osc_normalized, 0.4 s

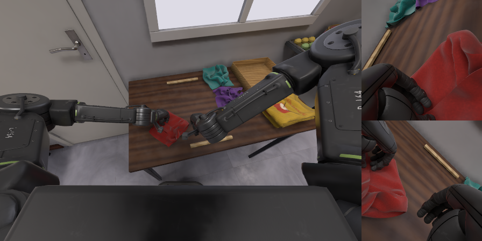R 382 -61 857, 0 -1 -100, 99 17 0, 46, tips 13 10 105, 17 69 105, 3 69 105, -10 69 102, -23 71 92. L 459 87 778, 2 -1 -100, -85 53 -2, 9, tips 13 -29 104, 18 -50 105, 3 -50 105, -10 -51 102, -23 -52 92. Base. Head 0 58. Camera 123 1 1338, 53 0 -85, 0 -100 0

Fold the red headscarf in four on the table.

[0.000, 0.000, 0.000, 0.000, 0.000, 0.000, -0.16, 0.000, 0.000, 0.000, 0.000, 0.000, 0.000, 0.000, 0.000, 0.000, 0.000, 0.000, 0.000, 0.000, 0.000, 0.000, 0.000, 0.002, -0.018, 0.000, 0.000, 0.000, 0.78, 0.000, 0.000, 0.000, 0.000, 0.000, 0.000, 0.000, 0.000, 0.000, 0.000, 0.000, 0.000, 0.000, 0.000, 0.000, 0.000, 0.000, 0.000, 0.000, 0.000]
